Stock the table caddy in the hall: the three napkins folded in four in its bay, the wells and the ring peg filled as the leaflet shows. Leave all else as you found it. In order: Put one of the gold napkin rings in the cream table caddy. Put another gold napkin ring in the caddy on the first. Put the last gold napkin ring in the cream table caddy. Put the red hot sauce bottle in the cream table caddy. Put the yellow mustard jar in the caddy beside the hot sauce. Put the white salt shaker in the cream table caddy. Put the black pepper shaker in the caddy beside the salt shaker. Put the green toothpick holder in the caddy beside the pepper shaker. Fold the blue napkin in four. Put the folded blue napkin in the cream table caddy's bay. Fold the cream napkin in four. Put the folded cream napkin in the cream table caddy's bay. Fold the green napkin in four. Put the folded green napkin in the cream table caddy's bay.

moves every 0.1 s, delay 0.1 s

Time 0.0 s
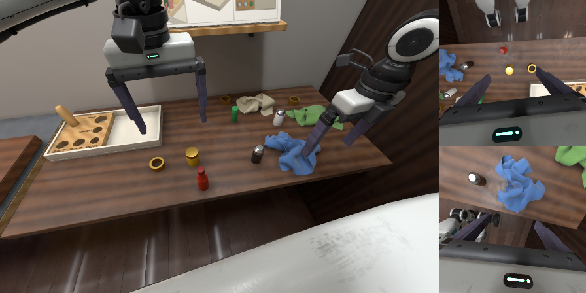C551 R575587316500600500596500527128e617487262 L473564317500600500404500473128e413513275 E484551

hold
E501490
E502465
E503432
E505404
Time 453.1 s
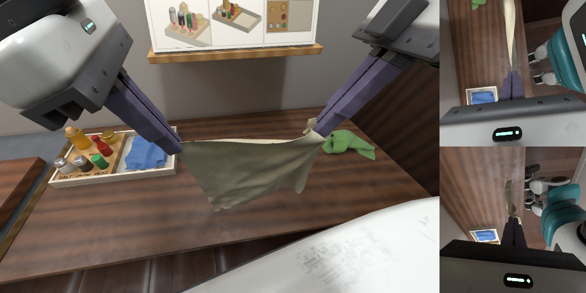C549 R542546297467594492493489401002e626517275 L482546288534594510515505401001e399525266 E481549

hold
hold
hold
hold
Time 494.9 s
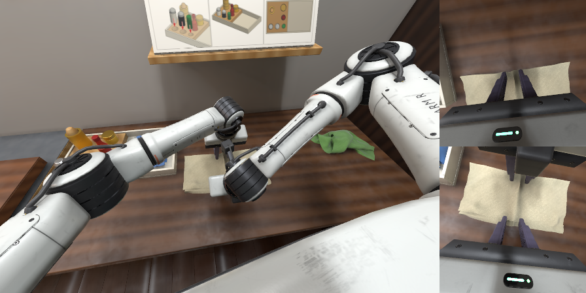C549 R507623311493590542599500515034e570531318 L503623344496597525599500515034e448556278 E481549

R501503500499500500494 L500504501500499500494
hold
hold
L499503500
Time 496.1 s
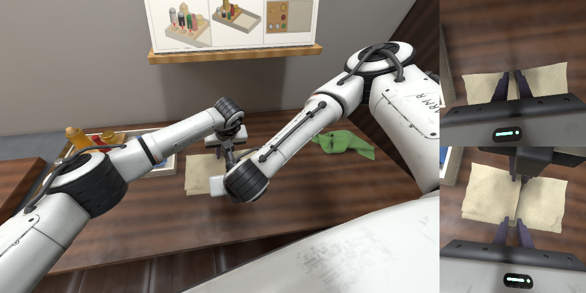C549 R507623311493590543599500515023e570531318 L503623344496597526599500515023e448556278 E481549

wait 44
R500503500499500500494 L499504500499500500494
hold
R500503500500500500494
L499504500500500500500
hold
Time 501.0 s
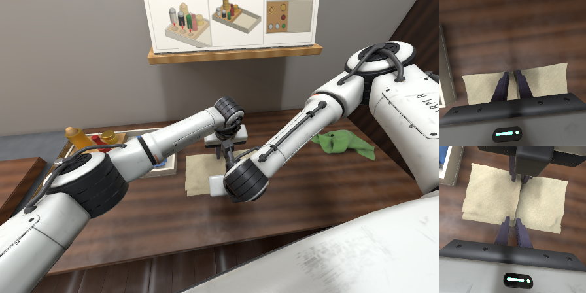C549 R507623311493590543599500515017e570531318 L503623344496597525599500515018e448556278 E481549

hold
R500503500499500500494 L500505500500500500494
hold
R500503500499500500494 L499504500
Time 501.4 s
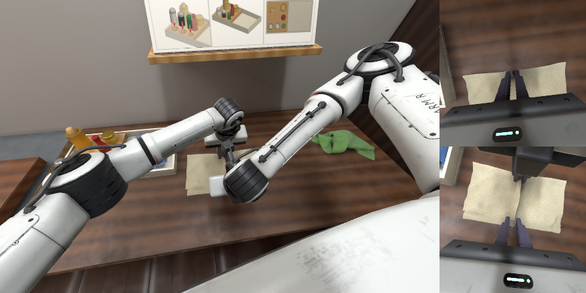C549 R507623311493590543599500515017e570531318 L503623344496596526599500515013e448556278 E481549

hold
hold
hold
R501504501500500499496 L499504501499500500495
R501503500
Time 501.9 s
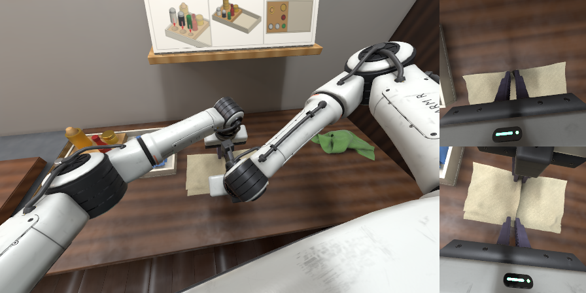C549 R507623311493590542599500515012e570531318 L503623344496596526599500515012e448556278 E481549

R501503500499501500497
hold
R500504500500500500505
L499504500
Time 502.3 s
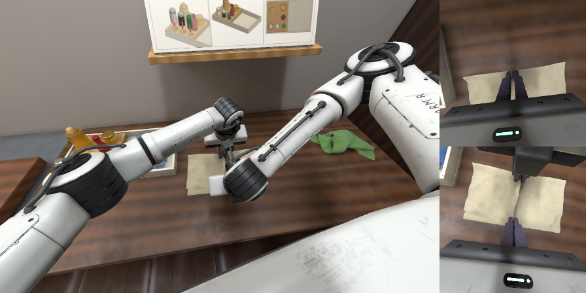C549 R507623311493590542599500515003e570531318 L503623344497597525599500514009e448556278 E481549

R501503500499500500495 L499505500500499500495
L499505500500499500495
hold
hold
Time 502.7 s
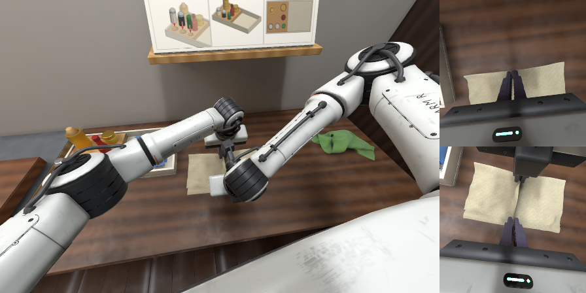C549 R507623311493590542599500515005e570531318 L503623344497596526599499515006e448556278 E481549

hold
R500504500
hold
R500503500
hold
L498504500
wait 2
R500499500 L498500500499500501500
R500494500 L498495500
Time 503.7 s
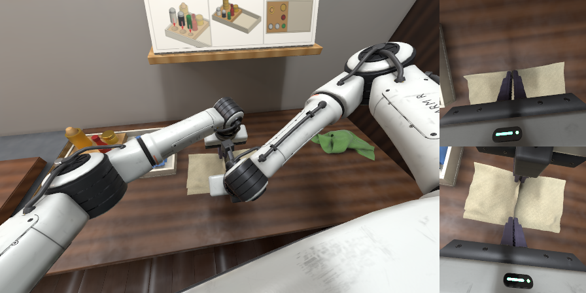C549 R507623311493590542599500515002e570531318 L503623344497597526599499515006e448556278 E481549

R500485500 L498486500500500501500
R499477498 L498477499501500501500
R498474497500500501500 L497473497502500501500
R495473497501500503500e503483497 L495472497503501500500
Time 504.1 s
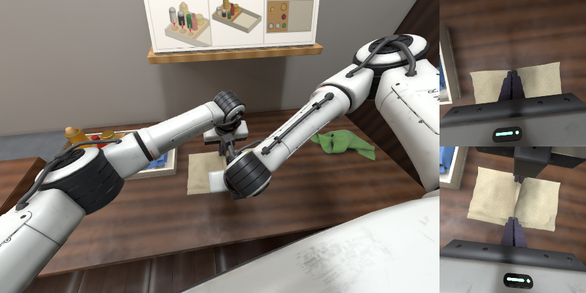C549 R507616310493591542599501515002e572528318 L502617343495596526599501515002e447553279 E481549

R493472496502500504500e503483498 L493472496503500500500
R492472495502500505500e503485497 L491472495504500501500
R491473496502500506500e504486497 L491472495504500501500
R490473495501500506500 L490473495503500501500
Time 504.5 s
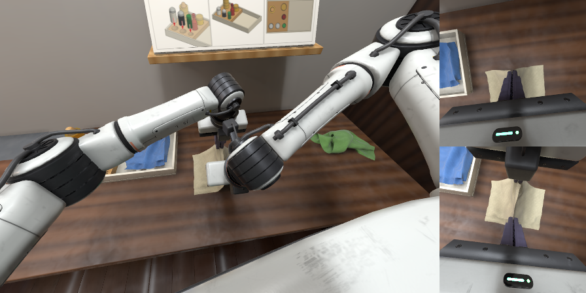C549 R504604309488589544599506515002e573520316 L499604341495595532599500514002e440549280 E481549

R488474495501501506500 L487475495503500501500
R485477495501501505500 L484477495502500501500
R481479495501500505500 L481478495502500500500
R479480495501500504500 L479480495
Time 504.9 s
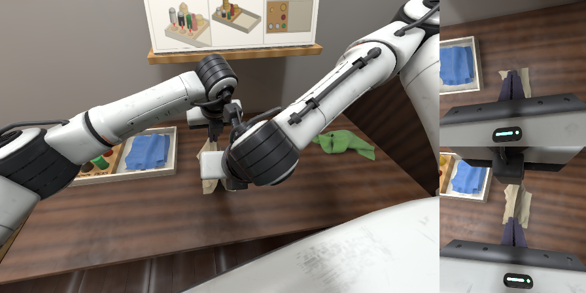C549 R499593307480587546598515514002e573515315 L494593339494593536599501514002e433544280 E481549

R478481495501500504500 L478481496
R477481495500500505500e485487497 L478481496500500501500
R477481496500500505500e486488497 L478481496501500501500
R477481495500500505500 L477482496
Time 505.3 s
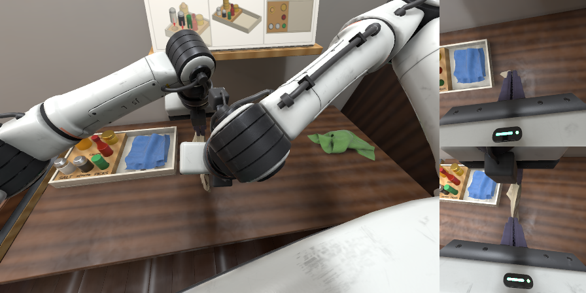C549 R489584305475585547597521514002e566510315 L484584337494592538599500514002e424541278 E481549

R476483496500500505500 L476484496
R475487497500500504500 L475487497501500501500e477485492
R473491498500500504500 L473491498
R471494499500500503500 L472494499
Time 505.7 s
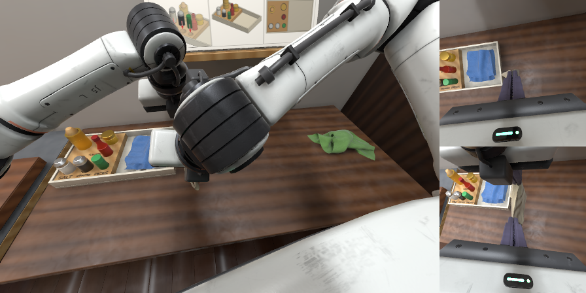C549 R478576303470583547595527514002e559507314 L473576336494592539599501514002e414536275 E481549

R471497499500500503500 L471497500
R470499500500500504500e477499497 L470499500499500501500
R470499500500499504500 L470499500
R470499500500499503500 L470498501
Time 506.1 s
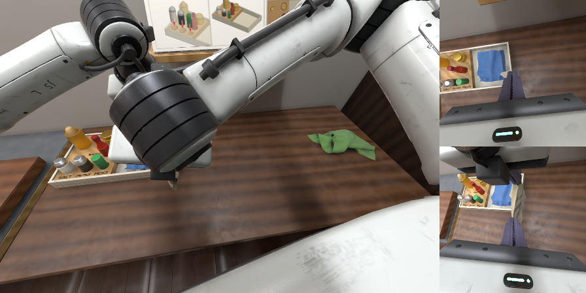C549 R463574303466581547594532513002e547507313 L459574335493592539599502514002e402535269 E481549

R470499500500500503500 L470499501500500501500
R470498500500500504500 L470499501
R470499500500500504500 L470499500500499501500
R470499500500500504500 L470498501
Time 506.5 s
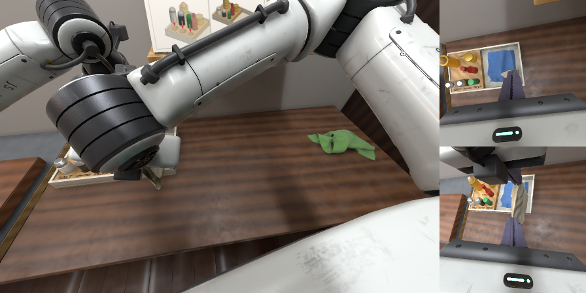C549 R452574303463580547593535514002e539508312 L447574336492592539599503514002e396535265 E481549

R471499501500500503500e481501494 L471499502500500501500
R472499504501500503500 L472500505500500502500
R473499509501500504500 L473500510500500502500
R475500514501500504500 L475500514500500502500
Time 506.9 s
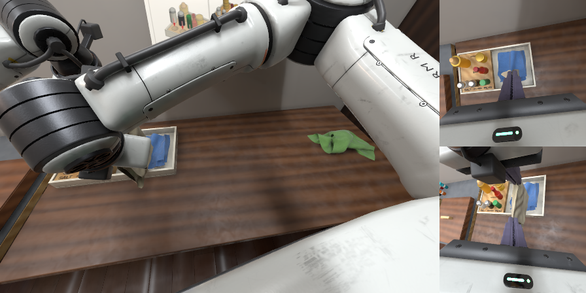C549 R439574304459578547591539513002e530510310 L434574337490592539599504515002e391536260 E481549

R477500518501500503500 L477500518501500502500
R478500520501500503500 L478500521501500503500
R479501521501501503500 L478500522501500503500
R479501522501501503500e492505497 L479501522501500503500
